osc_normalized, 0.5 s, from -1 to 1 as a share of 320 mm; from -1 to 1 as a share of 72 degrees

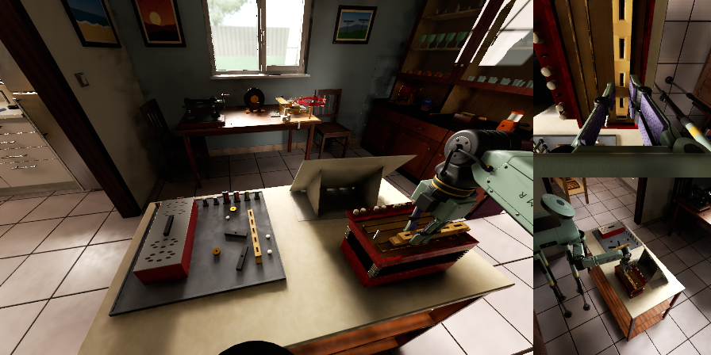R 487 -440 179, 0 0 -100, -100 -6 0, 19. Base. Camera 243 -11 571, 81 -11 -58, -13 -99 0

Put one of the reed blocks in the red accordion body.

[0.002, -0.003, -0.034, 0.000, 0.000, 0.000, 0.82, 0.000, 0.000, 0.000]
